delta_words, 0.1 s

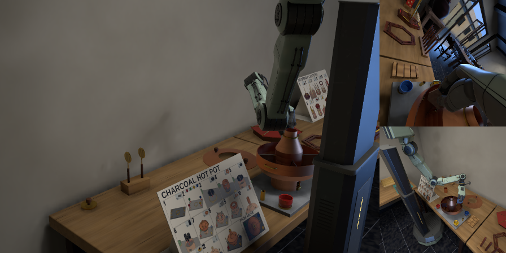R 431 645 1767, 10 98 -19, 99 -9 8, 0, tips 20 49 148, 30 65 150, 9 65 149, -13 51 67. Base. Camera 872, 1 34 94, 100 -2 0

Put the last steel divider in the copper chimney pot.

R down 2 near 1 ccw 1 open 1t504524490i497487495m498488494r500500500 B500500500
